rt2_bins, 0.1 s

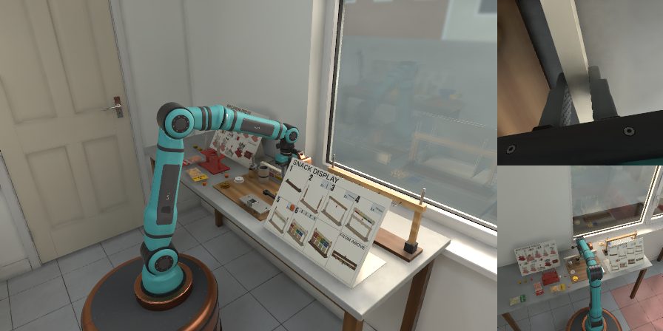R 716 137 39, 0 0 -100, 94 33 0, 19. Base. Camera 98 -1203 779, 27 87 -42, 95 -31 -2

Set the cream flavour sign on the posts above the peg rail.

0 128 128 134 129 127 128 255 128 128 128
